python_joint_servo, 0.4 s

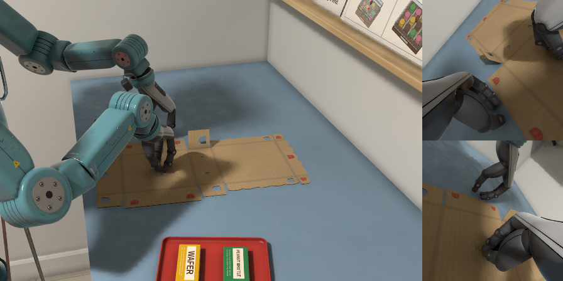R joints 33 15 -47 97 26 -67 5, 463 -12 815, 0 0 -100, 71 71 0, 0, tips 13 42 120, 23 47 124, 3 48 124. L joints 38 24 -44 96 27 -88 37, 478 149 819, -29 3 -95, -95 9 30, 20, tips 15 -29 124, 21 -64 125, 4 -64 125. Torso joints 326. Base. Camera 291 -1071 1475, 24 84 -48, 96 -27 0
right.servo_j([0.570, 0.254, -0.824, 1.692, 0.462, -1.170, 0.079])
right.gripper.move(0.000)
right.move_thumb(0.013, 0.042, 0.120)
right.move_index(0.023, 0.047, 0.124)
right.move_middle(0.003, 0.048, 0.124)
left.servo_j([0.662, 0.416, -0.760, 1.682, 0.463, -1.530, 0.644])
left.gripper.move(0.020)
left.move_thumb(0.015, -0.029, 0.124)
left.move_index(0.021, -0.064, 0.125)
left.move_middle(0.004, -0.064, 0.125)
torso.move(0.326)
base.move(0.000, 0.000, 0.000)

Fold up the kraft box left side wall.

right.servo_j([0.566, 0.254, -0.827, 1.681, 0.463, -1.162, 0.075])
right.move_thumb(0.013, 0.041, 0.121)
right.move_index(0.024, 0.051, 0.126)
right.move_middle(0.003, 0.052, 0.126)
left.servo_j([0.665, 0.394, -0.772, 1.677, 0.450, -1.536, 0.655])
left.gripper.move(0.021)
left.move_index(0.020, -0.065, 0.125)
left.move_middle(0.004, -0.065, 0.125)
